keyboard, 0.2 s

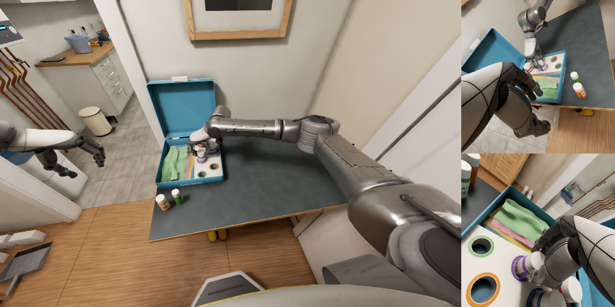R -147 542 528, 0 99 10, -100 0 -1, 31, tips 14 25 134, 25 71 135, 7 73 135, -11 47 60. L -416 347 277, 0 100 0, -70 0 -71, 48, tips 13 -19 134, 25 -83 135, 7 -83 135, -11 -83 131. Base. Head -12 46. Camera 632, 0 72 69, 100 0 0

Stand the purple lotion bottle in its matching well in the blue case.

R> z2 thumb -1 -13 2 index 1 6 1 middle 0 8 2
